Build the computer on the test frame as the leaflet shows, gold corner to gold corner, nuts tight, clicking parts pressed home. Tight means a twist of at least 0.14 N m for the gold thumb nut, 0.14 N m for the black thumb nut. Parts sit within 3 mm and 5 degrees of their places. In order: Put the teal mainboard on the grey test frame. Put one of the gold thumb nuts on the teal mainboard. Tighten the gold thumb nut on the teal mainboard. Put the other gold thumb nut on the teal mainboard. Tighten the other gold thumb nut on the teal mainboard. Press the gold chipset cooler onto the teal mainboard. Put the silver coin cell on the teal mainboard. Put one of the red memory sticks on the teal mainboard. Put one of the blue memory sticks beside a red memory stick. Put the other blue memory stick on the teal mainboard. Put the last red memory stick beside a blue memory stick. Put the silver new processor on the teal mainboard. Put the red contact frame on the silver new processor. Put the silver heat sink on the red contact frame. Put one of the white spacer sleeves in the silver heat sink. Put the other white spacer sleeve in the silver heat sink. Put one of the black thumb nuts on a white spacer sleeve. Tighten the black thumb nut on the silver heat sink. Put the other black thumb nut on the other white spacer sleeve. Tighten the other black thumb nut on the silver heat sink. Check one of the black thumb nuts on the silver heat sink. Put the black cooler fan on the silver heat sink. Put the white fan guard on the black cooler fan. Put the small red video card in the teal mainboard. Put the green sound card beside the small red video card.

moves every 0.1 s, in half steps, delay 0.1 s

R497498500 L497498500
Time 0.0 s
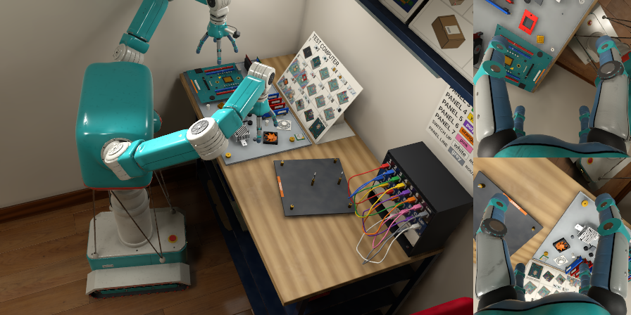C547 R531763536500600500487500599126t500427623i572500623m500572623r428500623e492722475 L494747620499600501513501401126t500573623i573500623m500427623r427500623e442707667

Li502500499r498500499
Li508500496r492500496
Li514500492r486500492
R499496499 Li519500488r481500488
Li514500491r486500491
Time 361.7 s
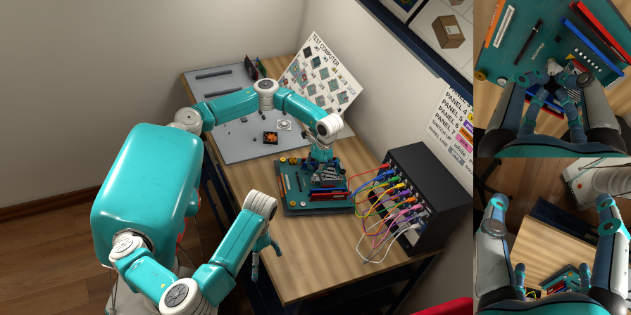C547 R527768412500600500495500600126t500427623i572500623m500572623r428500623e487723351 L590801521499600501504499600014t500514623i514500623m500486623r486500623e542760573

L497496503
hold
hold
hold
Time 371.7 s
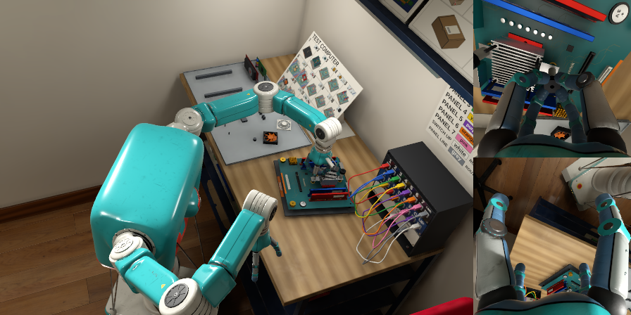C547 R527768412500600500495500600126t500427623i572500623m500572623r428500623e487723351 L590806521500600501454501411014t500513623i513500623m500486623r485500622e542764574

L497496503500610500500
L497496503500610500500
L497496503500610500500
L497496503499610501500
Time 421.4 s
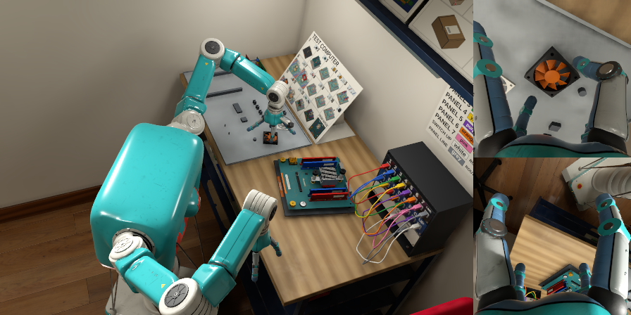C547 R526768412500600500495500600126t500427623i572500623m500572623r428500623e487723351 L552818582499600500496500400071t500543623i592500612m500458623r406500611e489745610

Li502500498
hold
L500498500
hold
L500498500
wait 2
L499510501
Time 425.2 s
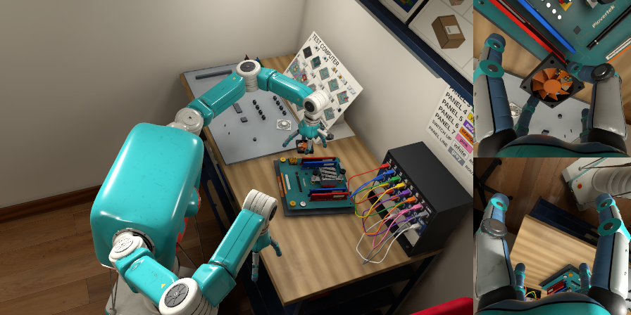C547 R527768412500600500495500600126t500427623i572500623m500572623r428500623e487723351 L583799546499600500504500400054t500533623i576500622m500466623r423500621e526755593

L567472415501494499500
L565476418500494497500
L558484428500496497500
L539506452500496500500
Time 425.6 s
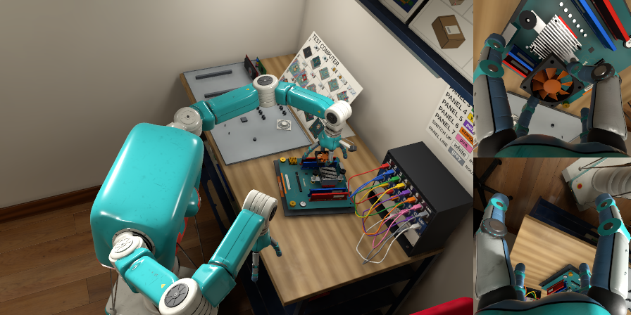C547 R527768412500600500495500600126t500427623i572500623m500572623r428500623e487723351 L598794527500600501508501400054t500533623i576500622m500466623r424500621e541755573

L518526476
L506522494
L500504500500500497500
hold
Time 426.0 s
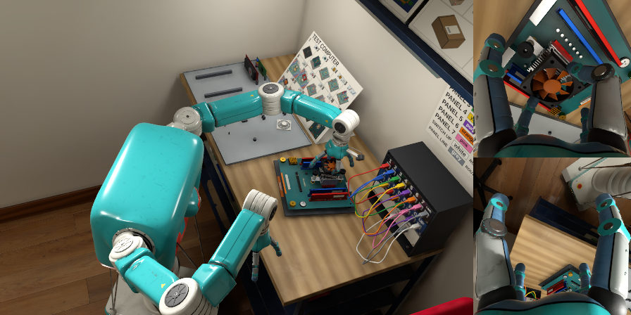C547 R527768412500600500495500600126t500427623i572500623m500572623r428500623e487723351 L603798523499600501509501400054t500533623i576500622m500466623r424500621e545757564

hold
hold
hold
hold
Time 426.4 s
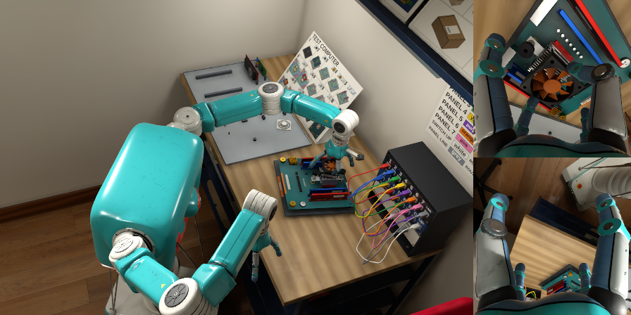C547 R527768412500600500495500600126t500427623i572500623m500572623r428500623e487723351 L603798523500600501509501400054t500533623i576500622m500466623r424500621e545757564

hold
L497498500
hold
hold
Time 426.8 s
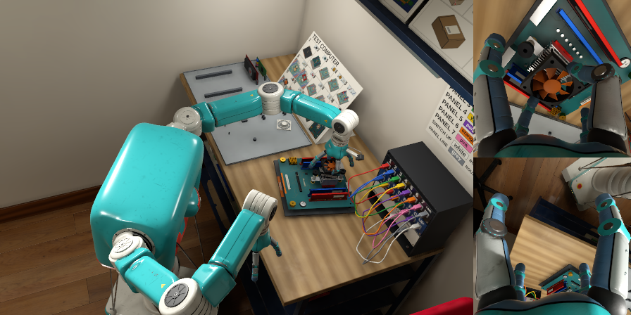C547 R527768412500600500495500600126t500427623i572500623m500572623r428500623e487723351 L603798523500600501509501400054t500533623i576500622m500466623r424500621e545757564

hold
L499506501
L499514501
L499516501499498501500
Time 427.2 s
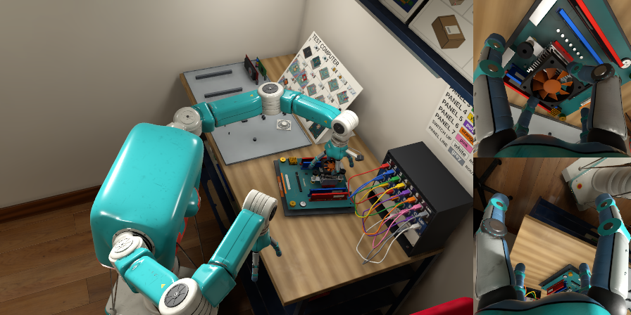C547 R526768412500600500495500600126t500427623i572500623m500572623r428500623e487723351 L603799523500600501509501400054t500533623i576500622m500466623r424500621e545757565

L499514501
L499508499500500500500
hold
hold
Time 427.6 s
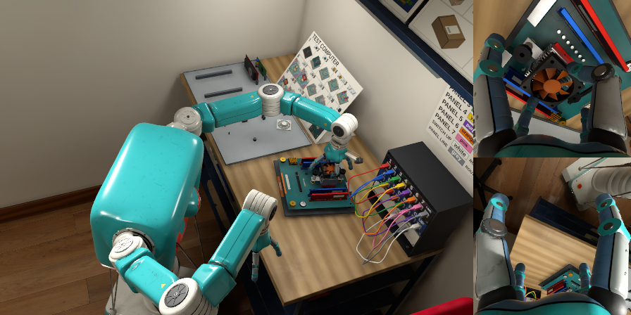C547 R527768412500600500495500600126t500427623i572500623m500572623r428500623e487723351 L603802523500600501510501400054t500533623i576500622m500466623r424500621e545759565

hold
L499504501
L499510501
L499514501
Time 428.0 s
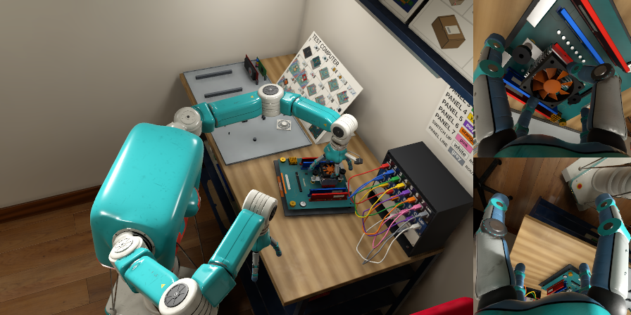C547 R526768412500600500495500600126t500427623i572500623m500572623r428500623e487723351 L603803523500600501510501400054t500533623i576500622m500466623r424500621e545760565

L499512501
L497506500
L497500500
hold
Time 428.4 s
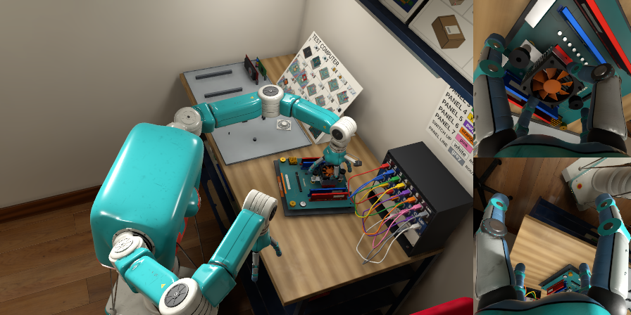C547 R527768412500600500495500600126t500427623i572500623m500572623r428500623e487723351 L603806523500600501510501400054t500533623i576500622m500466623r424500621e545761565

hold
Lt500492498m500513497
Lt500499500m500500501
Lt500501500m500499500
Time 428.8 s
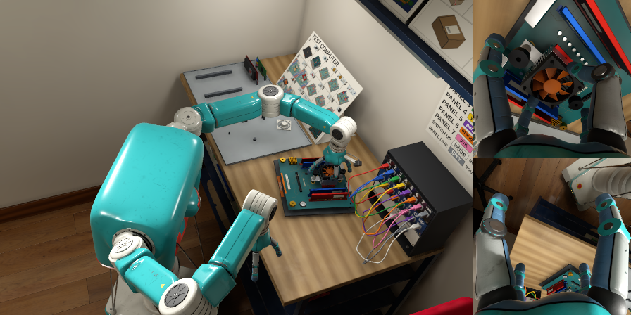C547 R526768412500600500495500600126t500427623i572500623m500572623r428500623e487723351 L603806523500600501510501400055t500534623i576500622m500465623r424500621e545761565

Lt500502500m500497500
Lt500503500m500497500
Lt500503500m500497500
Li503500499r497500499
Lt500502500i511500494r490500495
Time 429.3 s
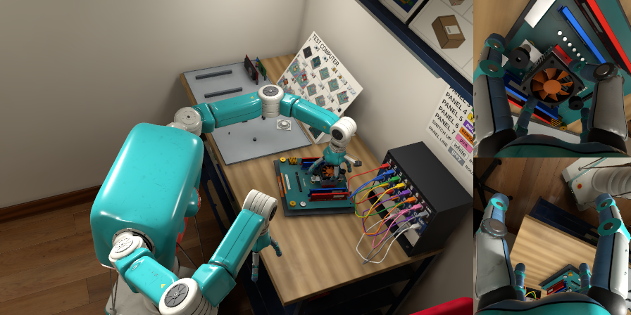C547 R527768412500600500495500600126t500427623i572500623m500572623r428500623e487723351 L603806523500600501510501400062t500537623i576500622m500462623r424500621e545761565

Li512500493r488500493
Li513500491r489500493
Li510500493r490500493
Li507500494r492500494
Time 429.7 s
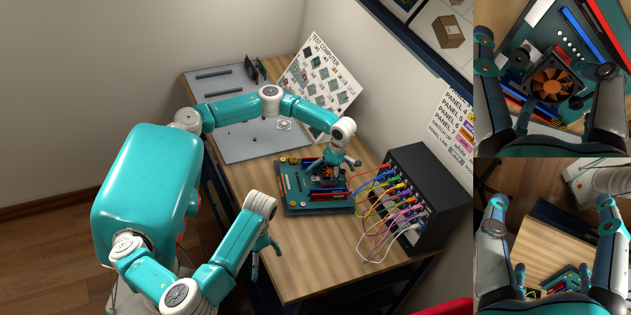C547 R527768412500600500495500600126t500427623i572500623m500572623r428500623e487723351 L603806523500600501510501400065t500539623i587500615m500461623r413500615e545761565

Li505500496r494500495
L499488501
L499470501
L499466499
